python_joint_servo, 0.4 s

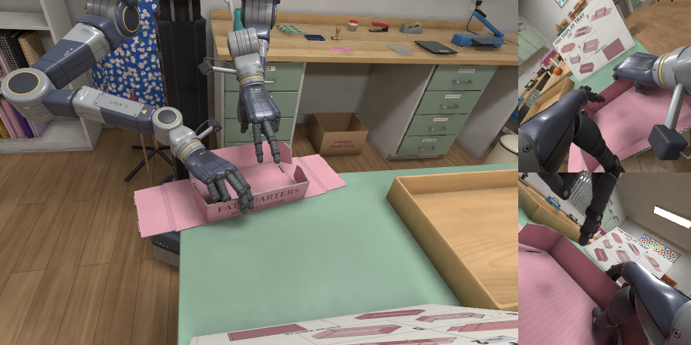R joints 43 66 -102 96 -6 -35 79, 606 -60 831, 53 21 -82, 75 32 57, 54, tips 17 14 120, 24 85 126, 6 82 125, -10 40 67, -21 39 60. L joints -26 36 -6 108 -17 -104 20, 493 29 894, 11 0 -99, -99 2 -11, 96, tips 13 30 115, 24 -106 124, 4 -150 105, -10 -40 66, -22 -39 59. Torso joints 470. Base. Camera 1032 -237 1310, -68 36 -64, 41 91 8
right.servo_j([0.754, 1.157, -1.785, 1.668, -0.110, -0.605, 1.375])
right.gripper.move(0.054)
right.move_thumb(0.017, 0.014, 0.120)
right.move_index(0.024, 0.085, 0.126)
right.move_middle(0.006, 0.082, 0.125)
right.move_ring(-0.010, 0.040, 0.067)
right.move_little(-0.021, 0.039, 0.060)
left.servo_j([-0.447, 0.621, -0.105, 1.883, -0.305, -1.811, 0.352])
left.gripper.move(0.096)
left.move_thumb(0.013, 0.030, 0.115)
left.move_index(0.024, -0.106, 0.124)
left.move_middle(0.004, -0.150, 0.105)
left.move_ring(-0.010, -0.040, 0.066)
left.move_little(-0.022, -0.039, 0.059)
torso.move(0.470)
base.move(0.000, 0.000, 0.000)

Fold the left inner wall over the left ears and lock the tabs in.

right.servo_j([0.753, 1.139, -1.799, 1.644, -0.116, -0.579, 1.378])
right.gripper.move(0.063)
right.move_thumb(0.015, 0.001, 0.120)
right.move_index(0.023, 0.074, 0.125)
right.move_middle(0.006, 0.083, 0.125)
right.move_ring(-0.009, 0.039, 0.065)
left.servo_j([-0.449, 0.487, -0.121, 1.894, -0.334, -1.673, 0.405])
left.move_middle(0.004, -0.153, 0.102)
left.move_ring(-0.010, -0.040, 0.067)
left.move_little(-0.021, -0.039, 0.059)
torso.move(0.469)
